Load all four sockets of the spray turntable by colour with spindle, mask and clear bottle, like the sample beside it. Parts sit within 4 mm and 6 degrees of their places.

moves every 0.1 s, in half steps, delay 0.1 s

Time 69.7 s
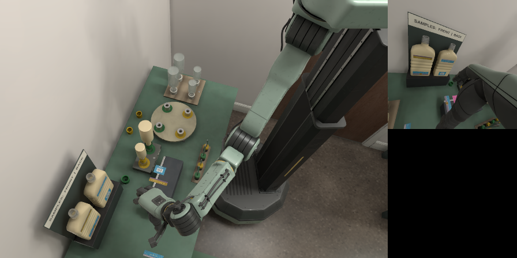C562 R469769308485598488438500579115t519487648i527625649m505626650r484626645e549732361

hold
B497500496
B491500485
B482500471
R502496504 B475501459
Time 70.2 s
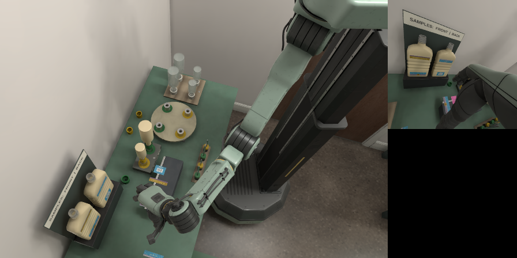C562 R468769312485598489440500580115t519487648i527625649m505626650r484626645e549732363

B470501450
B466502447
B466502447
R500502500 B469501451
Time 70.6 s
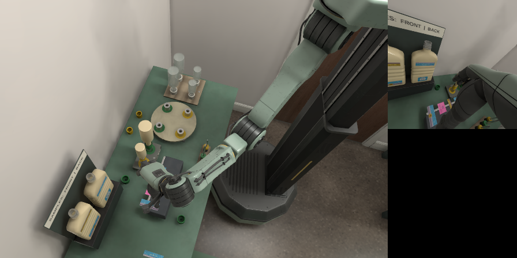C562 R468769335483598491454500589115t519487648i527625649m505626650r484626645e555732372

B474501460
B481501469
R497502499 B489500482
R497502497
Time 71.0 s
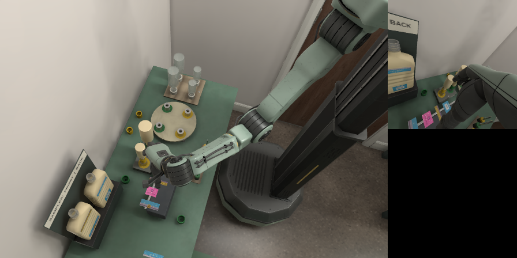C562 R470769352482598493464500593115t519487648i527625649m505626650r484626645e561732379

hold
hold
hold
hold
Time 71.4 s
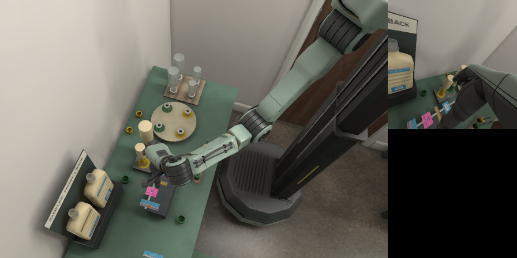C562 R469769351483598493464500593115t519487648i527625649m505626650r484626645e562732379

hold
Ri499500500m500494500r500499500
Ri496500500m500466495r500479501
Ri494500500m501437471r500444487
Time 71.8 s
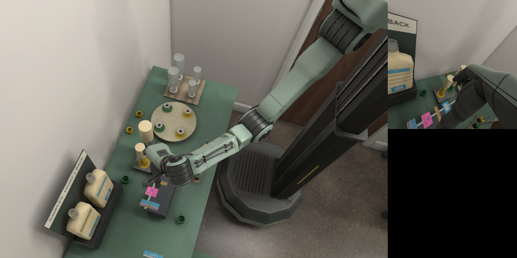C562 R470769352482598493464500593115t519487648i527625649m505622650r484625646e561732379

Ri494500499m502439450r502427452
Rm503464448r503449440
Rm502488468r503479454
Rr501497481
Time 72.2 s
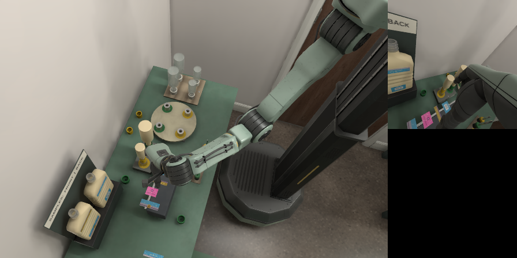C562 R470769352482598493464500593081t519487647i520621650m507554597r486549594e561732379

Rr500499492
R501500502t500501500i499500500m500500499r500500495
R513504512499500503500t500504501i499497500
R527512526500502504500t500508501i500494500
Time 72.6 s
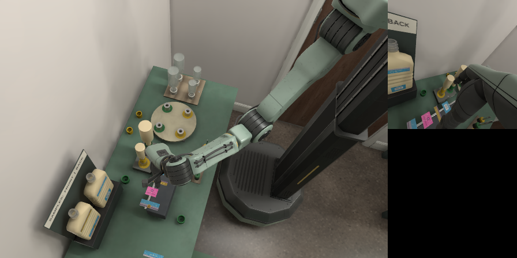C562 R470769352482598493464500593079t520488648i520619650m508552590r487548581e562732379

R545520545499504509500t500510501i500491500
R563522560497504514500t500511500i500490499
R575520564495504517500t500511500i500490500
R579514564494504519500t500511500i500490500
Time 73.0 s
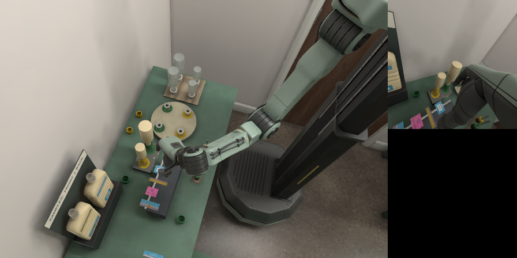C562 R481773363474596492467499594061t520500649i520607650m508552590r487548580e573743388

R582508561495506521500t500511500i500490500
R586502560494508524500t500511500i500489500
R591498560494508524500t500511500i500490500
R592496560494510524500t500510500i500495500
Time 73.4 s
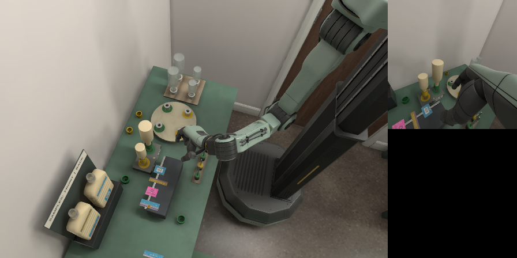C562 R499774376457590488471499596041t520514649i520595650m508552590r487548580e595755403

R592496558494512524500t500501500i500497500
R592498560494512524500t501513498i502485497m500500497r500501497
R591500560494512524500t499500500i500499500m500500499r500500499
R589500561495510521500t500503500i500498500
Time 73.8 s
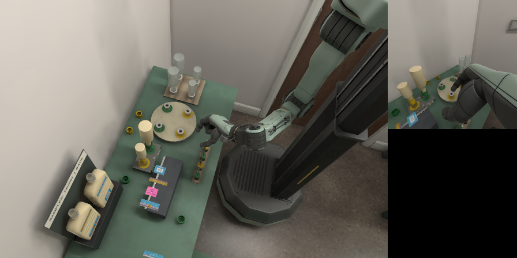C562 R519772389441580488479499598025t520524648i521584649m508552588r487549579e617758422

R581502557496510518500t500497501i499507501m500500502
R567504550497508514500t500499500m500500501r500500501
R551506539497504510500i499503500
R536506527
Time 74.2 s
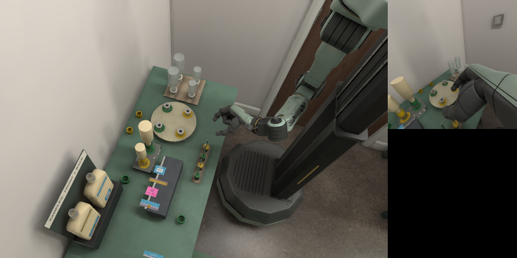C562 R535772401430571489485500599029t520522649i520589650m508552590r487548579e632755442

R521504516499502503500
hold
hold
hold
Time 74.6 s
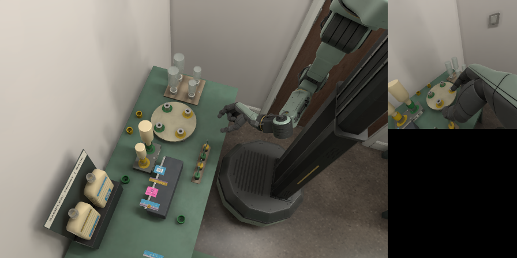C562 R539772404428569489486500599030t520522649i519590650m508552590r487548580e636752449

hold
hold
R500502500
R500510500e499510498
R500520500e499522498
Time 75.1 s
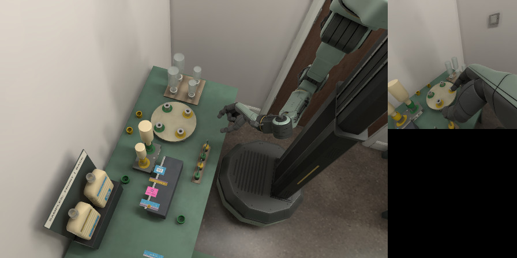C562 R539773404428569490486500599030t520522649i519590650m508552590r487548580e636752449

R500530500e499534498
R500538500e499540498
R500548500e500542500
R500552500e501540502
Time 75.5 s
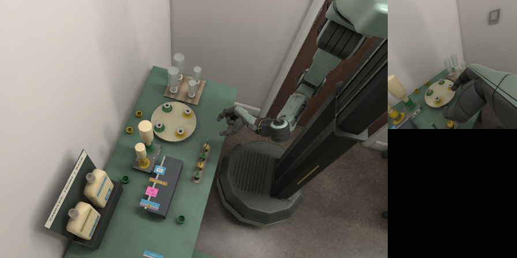C562 R539781404428569490486500599030t520522649i519590650m508552590r487548580e636759449

R500546500e500540500
R500542500e500540500
R500538500e499540498
R500538500e499540498
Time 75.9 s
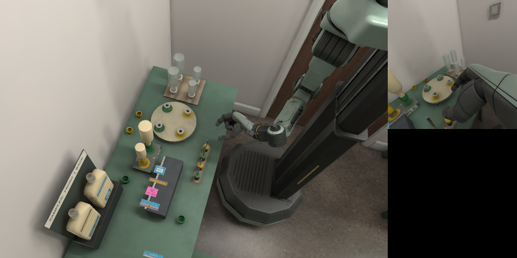C562 R539791404428569490486500599030t520522649i519590650m508552590r487548580e636768449

R500540500e499540498
R500540500e499540498
R500540500e500540500
R500540500e500540500
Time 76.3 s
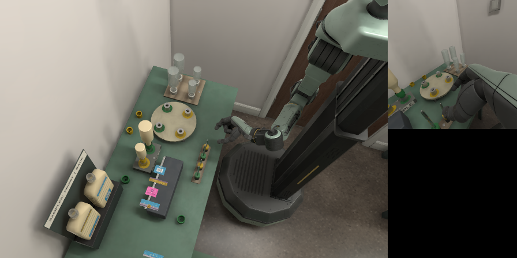C562 R539800404428569490486500599030t520522649i519590650m508552590r487548580e636777449

R500540500e500540500
R500540500e499540498
R500538500e499540498
R500538500e499540498
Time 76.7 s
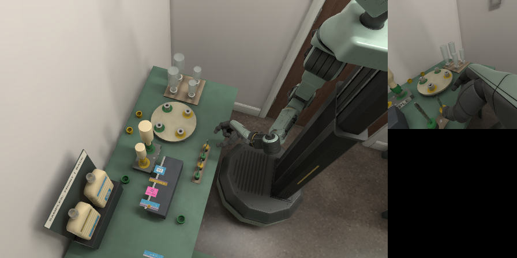C562 R539810404428569490486500599030t520522649i519590650m508552590r487548580e636786449

R500540500e500540500
R500540500e500540500
R500538500e499540498
R500534500e499540498
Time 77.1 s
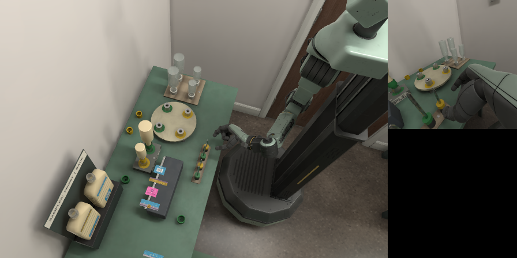C562 R539818404428569490486500599030t520522649i519590650m508552590r487548580e636795449

R500528500e499542498
R500518500e499530498
R500508500
hold
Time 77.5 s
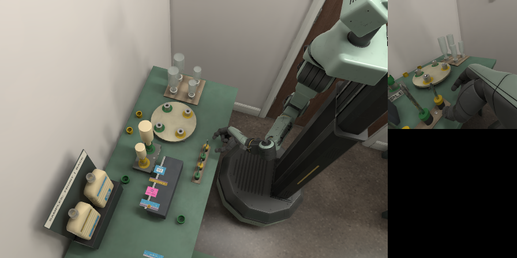C562 R539823404428569490486500599030t520522649i519590650m508552590r487548580e636803449

hold
hold
R482506498501500497500t500502500i500499500
R464510496t500505500i500496500
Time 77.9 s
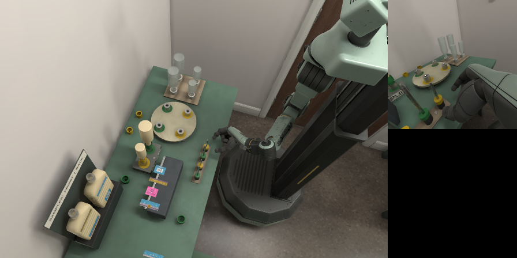C562 R538824404429569490486500599030t520522649i519590650m508552590r487548580e636803449

R459514494t500505500
R461518493t500504500i500496500
R471516496t500504500i500496500
R480512499i500496500
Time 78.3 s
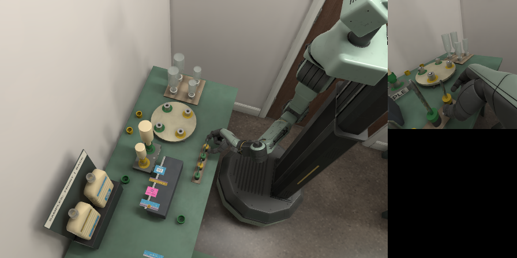C562 R530827403429570490486500599023t520527649i520586650m508552589r487548580e634805442

R489506498t499503500i500496500
Rt500504500i501496500
Rt500504500i501496500
R503500501500498500500t500504500i500496500
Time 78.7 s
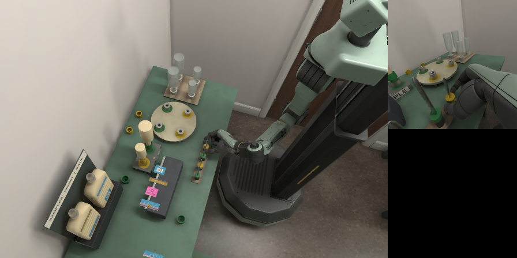C562 R528828403429570490486500599017t519531649i520581650m508552589r487548580e634806440

Rt500499500i500496500
Ri500496500
Ri501495500
Ri500496500
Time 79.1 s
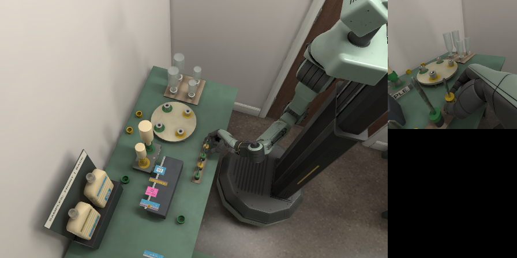C562 R528828403429570489485500599015t519531649i521577650m508552589r487548580e634806440

Ri500496500
Ri500495500
R500498500t500504499i500497499
R500482500t501511498i501492497m500500497r500501497
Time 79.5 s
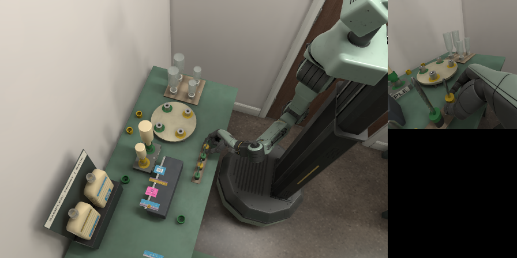C562 R528828403429570489485500599013t519530649i521573650m508552589r487548580e634806440

R498464501t501517496i502488495m500500496r500500496
R495454504500502500500i502487495
R492448512500506500500i502487496m500500496r500500497
R483448528500512500500m500500496r500500497
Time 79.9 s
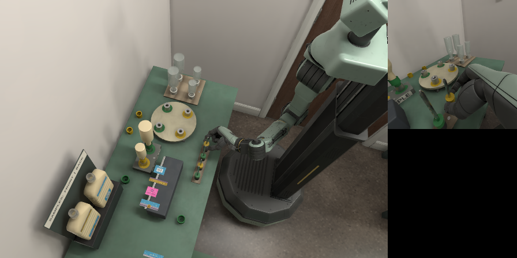C562 R527820404429570490486500599010t519533648i521572649m508552586r487548576e633806439

R473454542501520502500t502515496m500500496r500500497
R468470559501526502500i502486496m500500496r500500497
R462486571502532499500m500500496r500501497
R458496582502536499500
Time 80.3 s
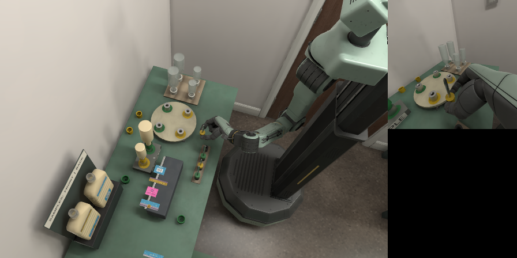C562 R521812415429570501502500600010t519533648i521572650m508553581r487549572e629808431

R458502588500536500500t502514497m500500497r500501497
R458504588501532502500
R460504587503528501500m500501498r500501498
R465504577502522499500
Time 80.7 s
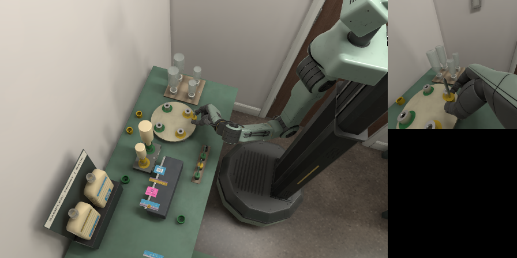C562 R512812435431570519527500596010t519533648i521572650m508553577r487550569e620809423

R470504562502516499500m500501499r500502499
R478506544503510501500
R487506528501506502500
R495504515500504500500
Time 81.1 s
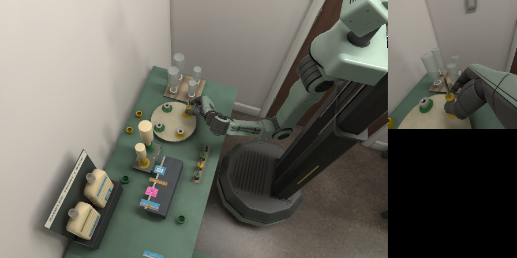C562 R506813448434570526537500593011t519533648i521572650m508554576r487552568e613809420

hold
hold
hold
R497506499
R496510500497500499500
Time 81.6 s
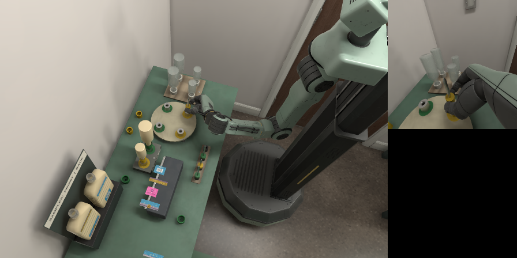C562 R505813449434570527538500593011t519533648i521572650m508554576r487552568e612809420

R497514499
R500518500
R500520500
R500522500
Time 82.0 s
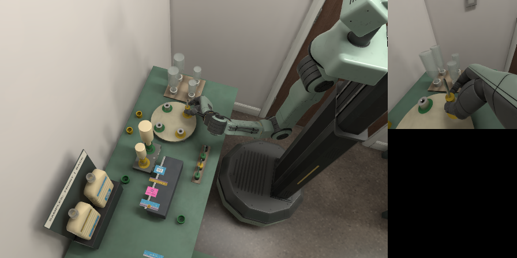C562 R505817449435571526538500593011t519533648i521572650m508554576r487552568e612809420

R500522500
R499520498
R499516498t503514497
R500512500
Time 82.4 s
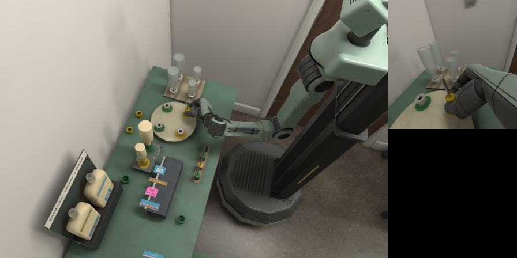C562 R505821449435571526538500593011t519533648i521573650m508554576r487552568e614809420

hold
R497508499
hold
hold
